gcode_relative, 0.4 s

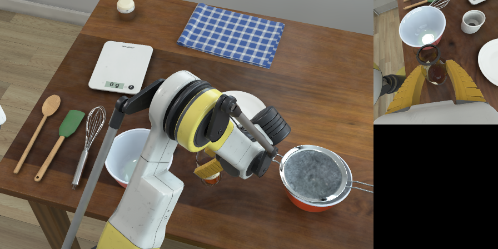R 302 -356 877, 41 40 -82, 64 -77 -5, 54. Camera -349 39 2026, 54 -29 -79, -48 -88 -1

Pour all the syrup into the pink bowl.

G91 G1 X20.6 Y17.7 Z26.7 A-8.7 B11.9 C5.2 S44.1
